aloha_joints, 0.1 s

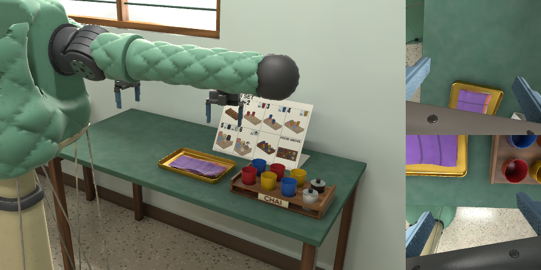R joints 37 90 -50 132 81 -80 32, 502 -481 1060, 0 1 -100, 18 -98 -1, 110. L joints 92 32 -107 125 82 -76 -1, 560 10 1043, 0 0 -100, 100 -9 0, 110. Torso joints 824. Base. Camera -855 -1087 1626, 82 42 -39, 46 -89 1
[1.602, 0.559, -1.861, 2.186, 1.425, -1.331, -0.017, 1.00, 0.638, 1.569, -0.871, 2.299, 1.411, -1.393, 0.564, 1.00, 0.824, 0.000, 0.000, 0.000]

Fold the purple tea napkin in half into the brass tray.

done
